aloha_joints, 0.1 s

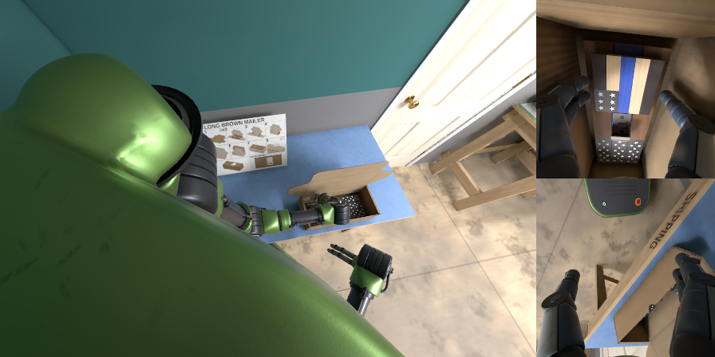R joints -10 -28 129 -25 -101 -85, 292 -193 981, 5 28 -96, -2 96 28, 126, tips 0 -75 145, 12 74 146, -12 74 147. L joints -42 5 84 -40 -90 -88, 432 1 897, 0 0 -100, 65 76 0, 98, tips 0 58 145, 12 -57 146, -12 -58 146. Torso joints 794. Base. Camera 79 38 1778, 33 28 -90, 64 -77 0
[-0.729, 0.081, 1.470, -0.695, -1.568, -1.539, 0.78, 0.000, 0.058, 0.145, 0.012, -0.057, 0.146, -0.012, -0.058, 0.146, -0.171, -0.489, 2.252, -0.429, -1.762, -1.475, 1.00, 0.000, -0.075, 0.145, 0.012, 0.074, 0.146, -0.012, 0.074, 0.147, 0.794, 0.000, 0.000, 0.000]

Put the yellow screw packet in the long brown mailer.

[-0.730, 0.069, 1.634, -0.700, -1.686, -1.637, 0.78, 0.000, 0.058, 0.145, 0.012, -0.057, 0.146, -0.012, -0.057, 0.146, -0.171, -0.489, 2.252, -0.429, -1.762, -1.475, 1.00, 0.000, -0.075, 0.145, 0.012, 0.073, 0.146, -0.012, 0.073, 0.146, 0.794, 0.000, 0.000, 0.000]
